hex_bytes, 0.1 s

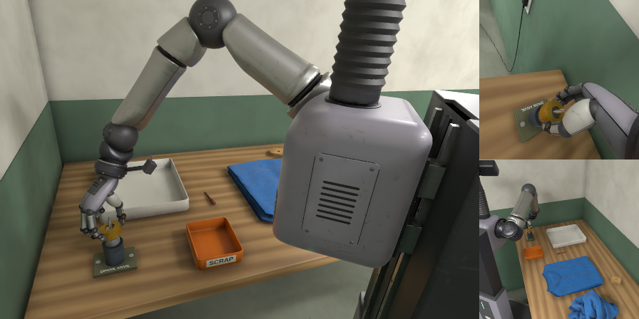R -249 428 525, 20 98 5, -63 17 -76, 35, tips 12 14 105, 20 61 106, 5 62 105, -9 36 47. Base. Camera 526, 3 43 90, 100 -7 0

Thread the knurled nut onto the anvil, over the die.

80680380A7B47D97FFC0B800800800800800800800800800800800800800800800
